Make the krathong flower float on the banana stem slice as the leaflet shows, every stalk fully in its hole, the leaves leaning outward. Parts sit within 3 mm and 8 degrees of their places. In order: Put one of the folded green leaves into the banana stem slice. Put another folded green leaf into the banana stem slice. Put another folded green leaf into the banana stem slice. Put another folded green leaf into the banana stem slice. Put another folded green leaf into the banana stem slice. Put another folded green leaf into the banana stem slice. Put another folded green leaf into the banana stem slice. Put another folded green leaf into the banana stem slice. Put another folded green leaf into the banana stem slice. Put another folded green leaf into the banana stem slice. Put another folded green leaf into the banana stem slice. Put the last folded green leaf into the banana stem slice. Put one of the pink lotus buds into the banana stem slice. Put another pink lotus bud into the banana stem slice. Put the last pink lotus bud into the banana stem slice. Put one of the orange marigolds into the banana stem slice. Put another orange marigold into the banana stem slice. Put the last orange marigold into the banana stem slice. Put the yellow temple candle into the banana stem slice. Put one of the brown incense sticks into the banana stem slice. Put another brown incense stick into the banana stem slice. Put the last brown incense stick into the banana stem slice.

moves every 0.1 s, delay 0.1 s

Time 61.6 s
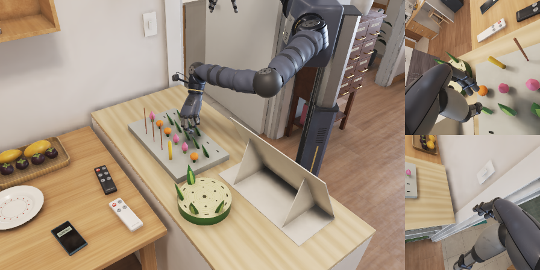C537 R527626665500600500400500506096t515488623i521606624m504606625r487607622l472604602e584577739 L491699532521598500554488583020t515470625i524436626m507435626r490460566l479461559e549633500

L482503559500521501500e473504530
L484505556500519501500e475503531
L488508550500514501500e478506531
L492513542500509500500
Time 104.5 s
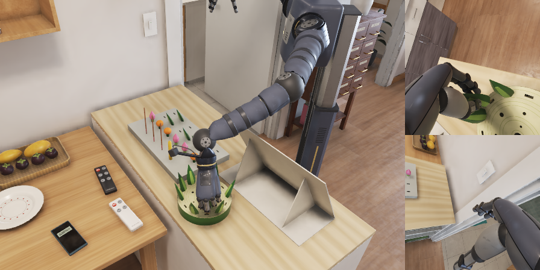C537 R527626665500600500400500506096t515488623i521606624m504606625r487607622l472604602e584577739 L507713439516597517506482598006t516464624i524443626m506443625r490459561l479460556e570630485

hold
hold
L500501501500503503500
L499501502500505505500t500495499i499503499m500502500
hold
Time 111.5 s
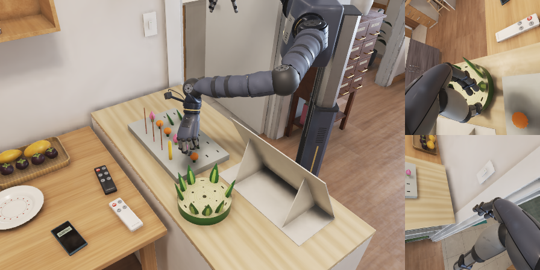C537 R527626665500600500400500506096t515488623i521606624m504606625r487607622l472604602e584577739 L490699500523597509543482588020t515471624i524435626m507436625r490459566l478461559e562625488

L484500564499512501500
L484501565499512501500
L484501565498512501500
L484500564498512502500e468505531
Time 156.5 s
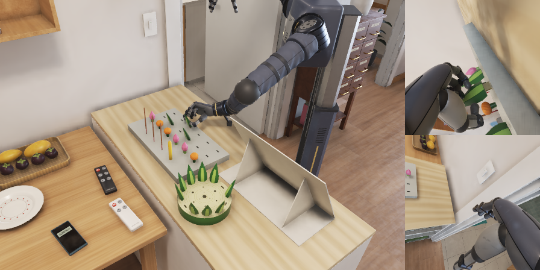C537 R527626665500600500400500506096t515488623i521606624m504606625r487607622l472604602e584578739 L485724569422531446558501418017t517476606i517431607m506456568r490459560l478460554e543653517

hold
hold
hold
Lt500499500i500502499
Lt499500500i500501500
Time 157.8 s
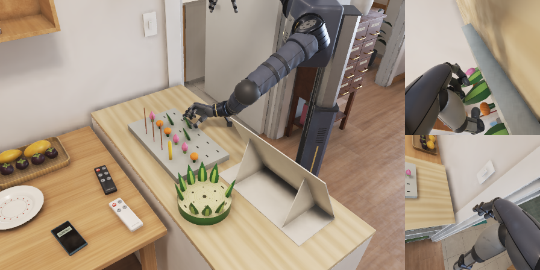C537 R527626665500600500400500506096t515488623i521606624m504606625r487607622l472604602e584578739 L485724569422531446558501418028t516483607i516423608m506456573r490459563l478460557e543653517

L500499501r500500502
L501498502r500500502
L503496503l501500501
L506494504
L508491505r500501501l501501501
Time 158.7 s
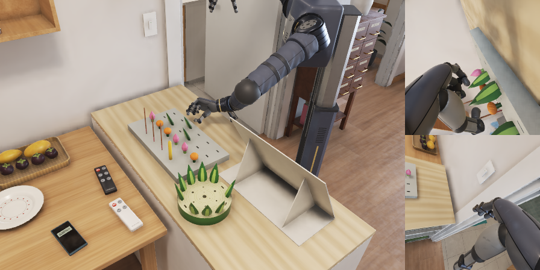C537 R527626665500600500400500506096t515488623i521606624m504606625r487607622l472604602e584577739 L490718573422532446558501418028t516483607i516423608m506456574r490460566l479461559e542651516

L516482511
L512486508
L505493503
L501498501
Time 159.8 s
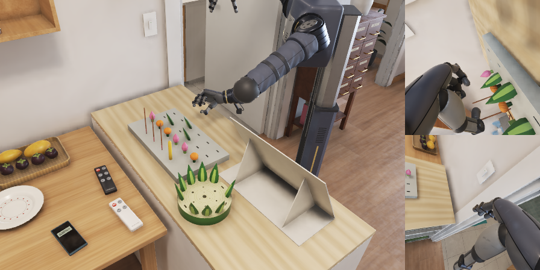C537 R527626665500600500400500506096t515488623i521606624m504606625r487607622l472604602e584578739 L496711577422531446558501418031t516484609i516421611m506457577r490460566l479461559e542651516

Lt499525512i505478510m500448544
Lt497520505i505488504m501445527
Lt499510500i505496500m502462507
Lt499504499i503498499m501483500
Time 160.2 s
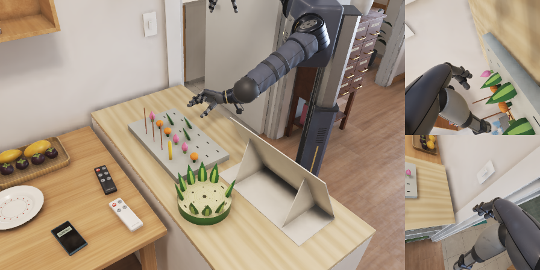C537 R527626665500600500400500506096t515488623i521606624m504606625r487607622l472604602e584578739 L496711577422531446558501418095t516510624i521396625m506404626r490460566l479461559e542651516

hold
hold
L496497498502495497500t500492502i501501500m500504500
L492494496504490494500t500488502i501509500m500512500
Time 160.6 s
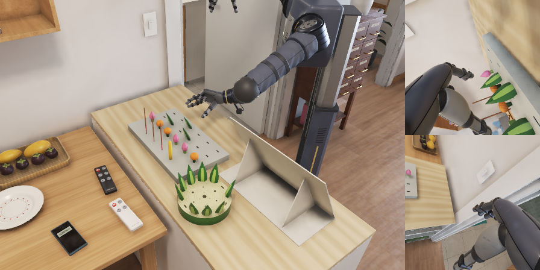C537 R527626665500600500400500506096t515488623i521606624m504606625r487607622l472604602e584578739 L496711577423532445558501419096t515512623i523399626m506394625r490460566l479461559e541651516

L491493496505486493500t500488501
L492494498506485492500t500489500m500512500
L493494499507484492500t499491500i500506499m500512500e494499508
L492494498507484492500t499489500i500509500m500512500
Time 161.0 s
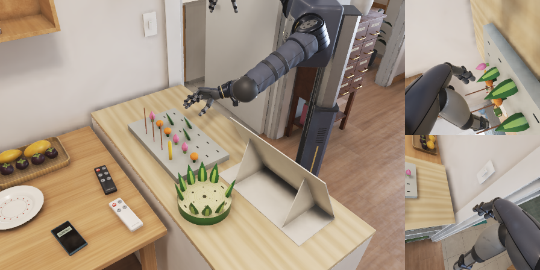C537 R527626665500600500400500506096t515488623i521606624m504606625r487607622l472604602e584578739 L493709575440545434574500432074t515497625i524408626m506408625r490460566l479461559e540650519

L492495497508484492500t500489500i500510500m500512500
L493495497508484493500t500491500i500510500m500512500
L493495498509484494500t500491500i500511500m500512500
L493495497509483494500t500491500i500512500m500513500
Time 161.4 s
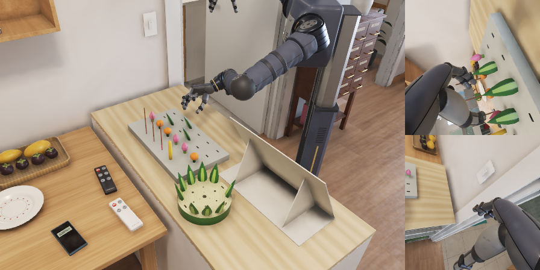C537 R527626665500600500400500506096t515488623i521606624m504606625r487607622l472604602e584578739 L490707573462558428588498452048t515485625i524421626m506424626r490460566l479461559e539651521

L493495496509483495500t500490500i500513500m500506500
L493495496509484496500t500490500i500507500m500506500e497498504
L493495497510484496500t500495500i500505500
L492494496510484496500i500502499m500501499
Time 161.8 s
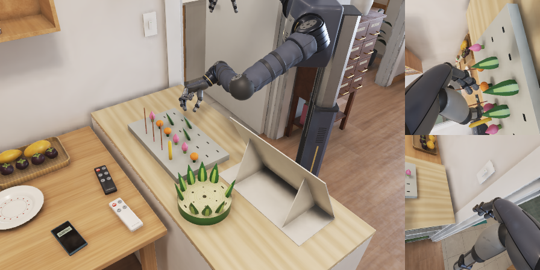C537 R527626665500600500400500506096t515488623i521606624m504606625r487607622l472604602e584577739 L488706572484570431597496474025t515474625i524434626m506434626r490460566l479461559e538651523

L493495496510484497500t501495499i500504499m500503499
L493495495511484498500t500498500i500501500m500501500
L493495495511484499500
L493496495510484499500i500499500
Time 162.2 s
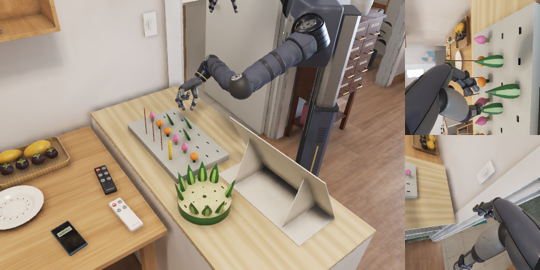C537 R527626665500600500400500506096t515488623i521606624m504606625r487607622l472604602e584578739 L486704571503581441600494498019t515470625i524436625m506436625r490460566l479461559e538652524

L494496495510484499500
L494496495511484500500
L494497494511484501500
L494499494510484502500
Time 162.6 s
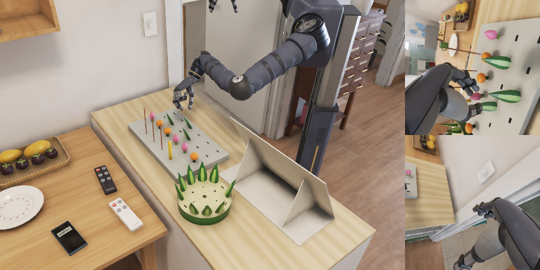C537 R527626665500600500400500506096t515488623i521606624m504606625r487607622l472604602e584578739 L483703569516589457598493521020t515471625i524436625m506436625r490460566l479461559e539653524

L495501494510484502500e502502498
L495503496510484503500e503502497
L497505497510484503500
L500507498510484504500
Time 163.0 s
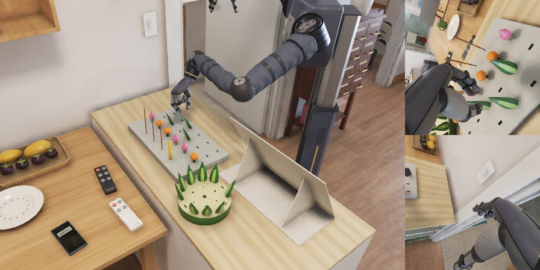C537 R527626665500600500400500506096t515488623i521606624m504606625r487607622l472604602e584577739 L481704568521595476590491542020t515471625i524436625m506436625r490460566l479461559e540655523

L503511499509486504500
L504513501507488504500
L503509501504493502500
hold
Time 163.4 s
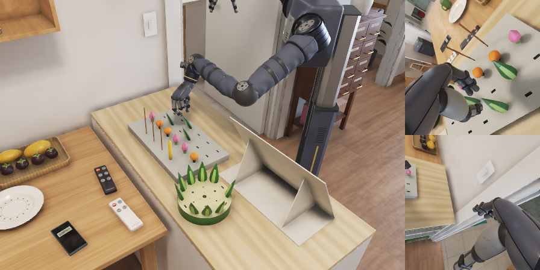C537 R527626665500600500400500506096t515488623i521606624m504606625r487607622l472604602e584578739 L483709568519598492581490558020t515471625i524436625m506436625r490460566l479461559e543659522

hold
L500500500500500500500
L500500500
Le496492498
Le492484496
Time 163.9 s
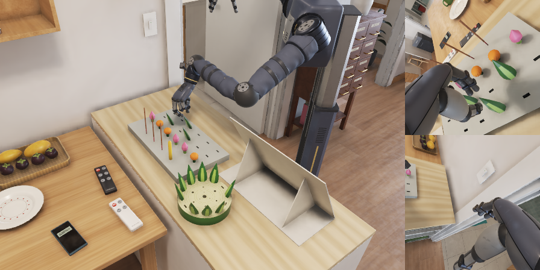C537 R527626665500600500400500506096t515488623i521606624m504606625r487607622l472604602e584577739 L483709568519598492580489558020t515471625i524436625m506436625r490460566l479461559e542658522

Le491481495
L500500500e493484496
Le496491498
hold
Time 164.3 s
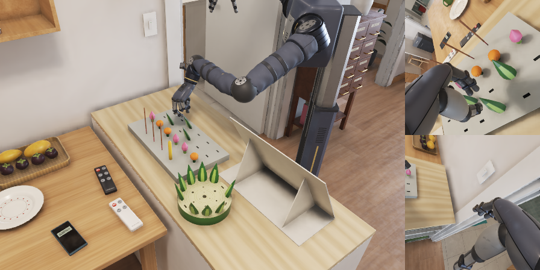C537 R527626665500600500400500506096t515488623i521606624m504606625r487607622l472604602e584578739 L482709568518598492580489558020t515471625i524436625m506436625r490460566l479461559e540651520

hold
hold
L501507500t500496499m500501500
L503514501t501489497i499504499m500505498r500500499l500500499
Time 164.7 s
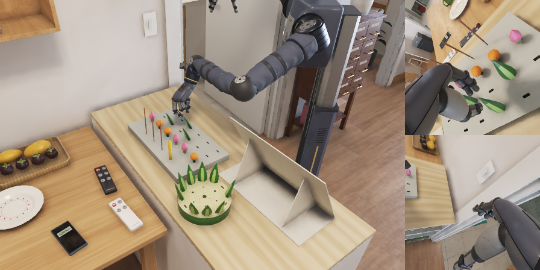C537 R527626665500600500400500506096t515488623i521606624m504606625r487607622l472604602e584578739 L483710568519598492580489558020t515471625i524436625m506436625r490460566l479461559e540652520

L505520503t500496499i500501500m500501499r500500501l500500501
L507521505t501491497i499504499m500504498r500500499l500500499
L507519505t501486495i499507498m500506498r500500497l500500497
L506516504t502483494i499508497m499508497r500500497l501500497
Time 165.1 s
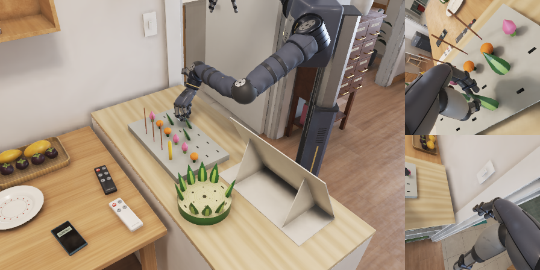C537 R527626665500600500400500506096t515488623i521606624m504606625r487607622l472604602e584578739 L485718570519598492580489558004t516459621i523440624m506441623r490460565l479461558e541656522

L504511503t501491497i500505498m499505498r500500497l501499497
L504511502t501495499i500504499r500500497l501499498
Lt501497499i499504499l500500498
L502508501t502497499i499504499r500500497l500500498
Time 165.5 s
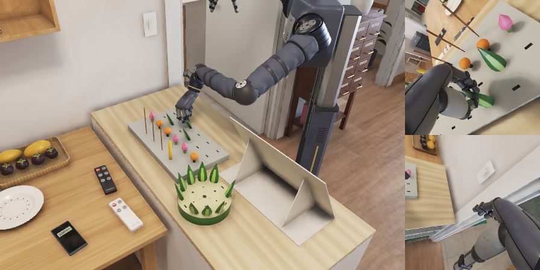C537 R528626665500600500400500506096t515488623i521606624m504606625r487607622l472604602e584578739 L486721571518598492580490558003t515458621i524440624m505440624r490460561l479460555e542657522

Lt502497499i499503499m501503499r500500497l500500498
Lt502497500i499502500m501502500l500499498
Lt502499500i499501500m501501500r500499498l500499498
L501503501t501501500i499500500
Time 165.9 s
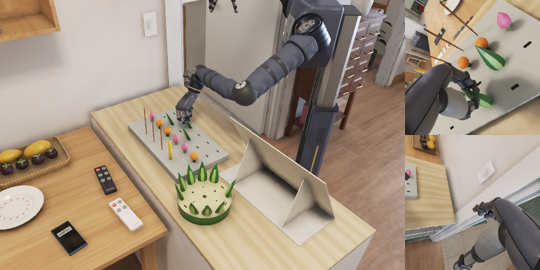C537 R527626665500600500400500506096t515488623i521606624m504606625r487607622l472604602e584578739 L486721571518598492580490558005t515460622i523440625m506440624r491460558l479459552e542657522

L500503500t501502501m500501500r499499499l500499499
L500499500i501500500m500499500r499498500
L500495500i501500500m500500501l500500501
L500491500r500499502l500501502
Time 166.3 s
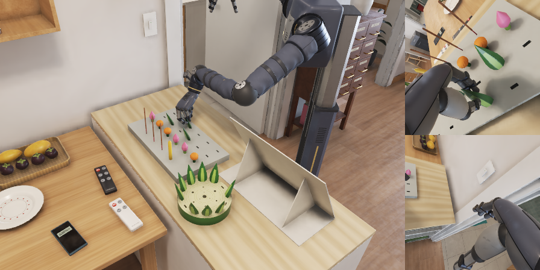C537 R527626665500600500400500506096t515488623i521606624m504606625r487607622l472604602e584578739 L486721571519598492580489558008t516463623i523439625m506440624r490458557l478458552e542657522

L500488499t499500500
L500483500r500501502l501501502e497491497
L500478499e496488496
L501469496r500501501
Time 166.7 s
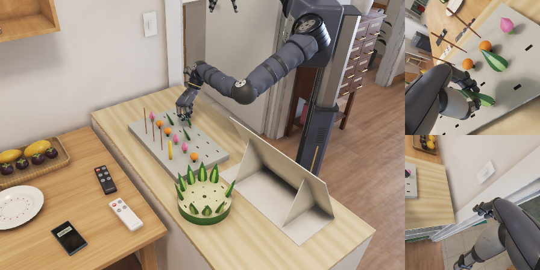C537 R527626665500600500400500506096t515488623i521606624m504606625r487607622l472604602e584577739 L486714571518598492581489558008t515463623i524439625m506440625r490458560l479460554e541654521

L502463489500498500500r500500501l500500501
L505467471500492500500r500500501
L509476452500485500500t500499501i500503501m500504500r500501506l500501505
L511486440500476499500e520489467
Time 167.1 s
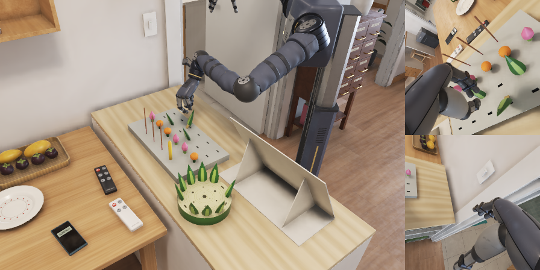C537 R527627665500600500400500506096t515488623i521606624m504606625r487607622l472604602e584577739 L488700559519598494573490567007t515463624i524440625m506441625r490459562l478460556e544649512

L512493435501470499500t500498501i500504501m500505501e521490470
L512496434501467500500t500496500i500506500m500505500e524492471
L514497434500467500500t500495500i500506500m500505500e525492473
L516497435500467500500t500499499i500503499m500502499e525491475
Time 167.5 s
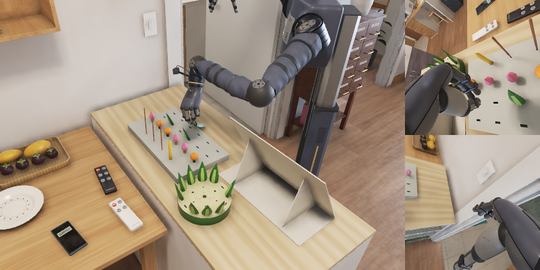C537 R527626665500600500400500506096t515488623i521606624m504606625r487607622l472604602e584578739 L494698532519598505535489593000t515459624i524446626m507447625r490460566l478461559e554645499

L518497435500467500500t500496499i500503499m500503499r500500498l500500499
L519496436500467500500t500496499r500500497l501500498
L521497436500467500500l501500497
L523497437501467500500r500499498
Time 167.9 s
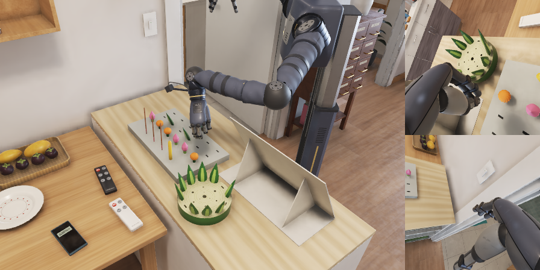C537 R527626665500600500400500506096t515488623i521606624m504606625r487607622l472604602e584578739 L502697504514598514487488598000t515458624i524448625m507449625r490460564l479461557e565641490

L525497438500467500500r500499498l500499498
L528496439500467500500
L529497440500467500500e522484487
L530498441500468501500
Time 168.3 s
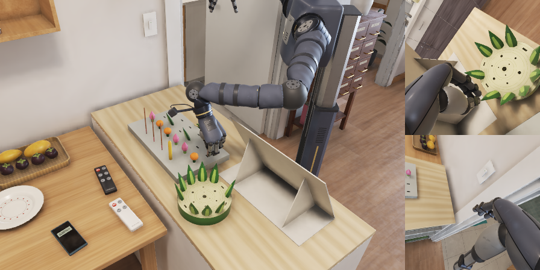C537 R527626665500600500400500506096t515488623i521606624m504606625r487607622l472604602e584578739 L513695478505598520441487580000t515458624i524448625m507448625r490459562l479460556e575635483

L531500443499470501500
L529506448499476500500
L525514456500483500500
L515524471500491500500
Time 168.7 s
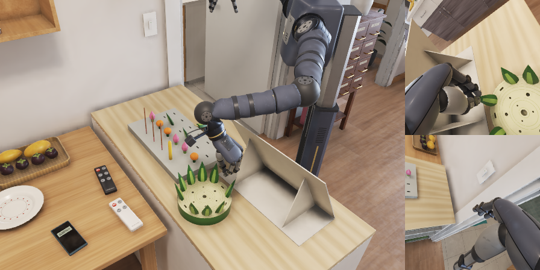C537 R527626665500600500400500506096t515488623i521606624m504606625r487607622l472604602e584578739 L525698456497598520417486554000t515458624i524448625m507448625r490459562l479460556e581632481

L507530485499497500500
L502529496
L501523500
L500513501
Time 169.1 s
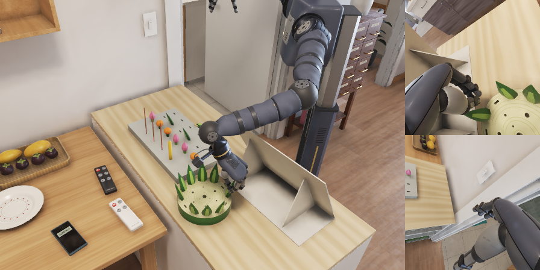C537 R527626665500600500400500506096t515488623i521606624m504606625r487607622l472604602e584578739 L527710452496598519415487551000t515458624i524448625m507448625r490459562l479460556e580636482

L500504501500500500500
hold
hold
hold
hold
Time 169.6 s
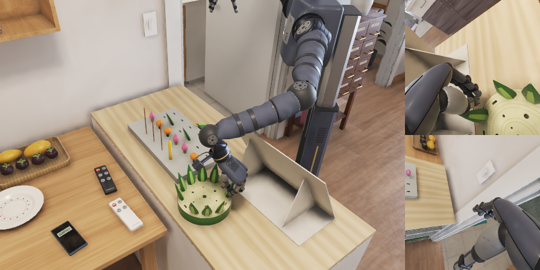C537 R527626665500600500400500506096t515488623i521606624m504606625r487607622l472604602e584578739 L527711452496598519415487551000t515458624i524448625m507448625r490459562l479460556e580636482

hold
L499500500
hold
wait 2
L500493500t500499499m499501499
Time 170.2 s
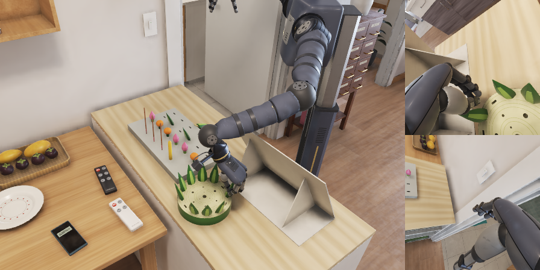C537 R527626665500600500400500506096t515488623i521606624m504606625r487607622l472604602e584578739 L527711452496598519415487551000t515458624i524448625m507448625r490459562l479460556e579637483

L500486501t500504500i500496500m500495500r500500502l500500502
L498482505500501500500t500511500i501490500m500489500
L495481511500503500500t500512500i500488500m500488500r500500502
L489482522500508500500r500500502l500500502
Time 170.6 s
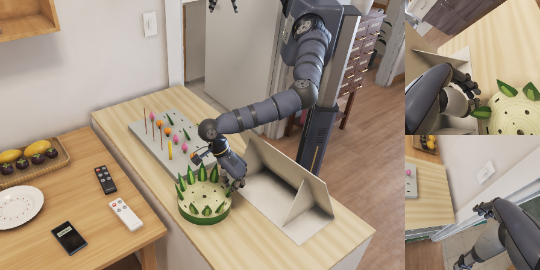C537 R527626665500600500400500506096t515488623i521606624m504606625r487607622l472604602e584578739 L526704454496598519416487553012t515466624i525440625m506439625r490459564l478460557e581634481

L482485533500515500500i499496500
L477490542500523499500
L475495546500529499500r500501501l500501501
L474498548500532499500e489503505
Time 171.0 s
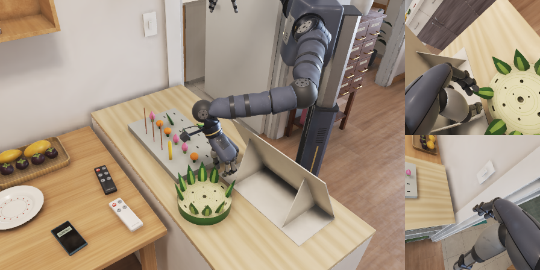C537 R527626665500600500400500506096t515488623i521606624m504606625r487607622l472604602e584578739 L517699471503598519437487576019t515470624i524436625m506436625r490459565l478460559e578635482

L474500548500532499500l501501501
L475500548500532499500
L475501549500532499500
L475500549500532500500
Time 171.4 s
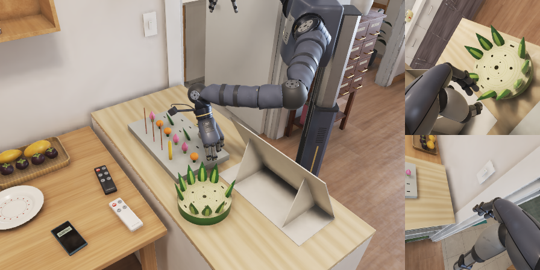C537 R527626665500600500400500506096t515488623i521606624m504606625r487607622l472604602e584577739 L507699491513598514479489597020t515470624i524436625m506436625r490460566l479461560e571638486

L474500549500532500500
L475501549500532500500
L475501549500532500500
L476501548500532500500
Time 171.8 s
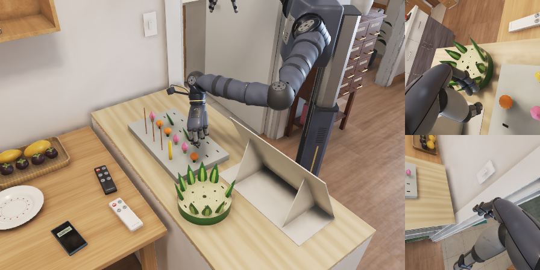C537 R527626665500600500400500506096t515488623i521606624m504606625r487607622l472604602e584577739 L496700512519598506527489596020t515470624i524436625m506436625r490460566l479461560e563642492

L475500548500532500500e479504516
L476502549499532500500e479503517
L477504549499531500500
L481509546500526500500
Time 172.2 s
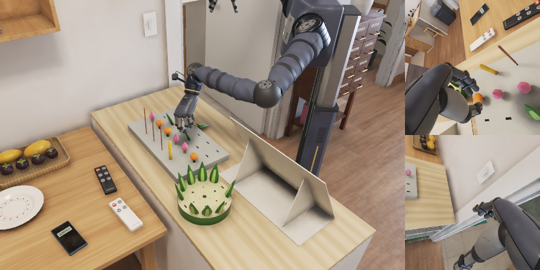C537 R527626665500600500400500506096t515488623i521606624m504606625r487607622l472604602e584577739 L485700532520598495568489573020t515470624i524436625m506436625r490460566l479461560e554645500

L485513540500519500500
L493519529500511501500
L500521519501505501500
L502515509
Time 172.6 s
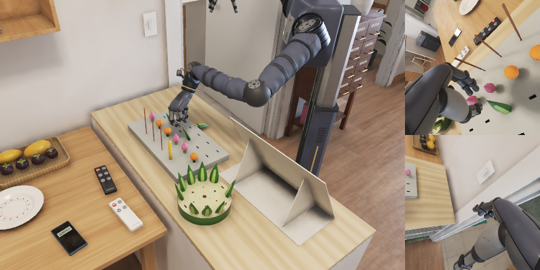C537 R527627665500600500400500506096t515488623i521606624m504606625r487607622l472604602e584577739 L482708546519598492581489558020t515470624i524436625m506436625r490460566l479461560e549649506

hold
L500500500500500500500
hold
L501501500t500497500i500503500m500503500
L502507501t500493498i500503499m500503499r500500499l500500499
